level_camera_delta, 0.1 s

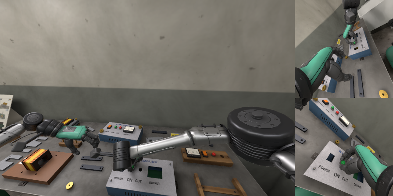R -77 460 298, 1 100 -4, 12 4 99, 11, tips 14 35 124, 23 60 125, 6 63 125, -10 43 56, -22 42 51. L -279 382 327, 23 97 7, -95 24 -21, 66, tips 15 -6 125, 24 -87 125, 6 -87 125, -10 -40 66, -21 -39 59. Base. Camera 542, 0 38 93, 100 1 0

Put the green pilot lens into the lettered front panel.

R500500499500500500489t500503499i499498500m500498499r500499500l501499501 L500500500500500500501t500500500i500500500m500500500r500500500l500500500 B500500500
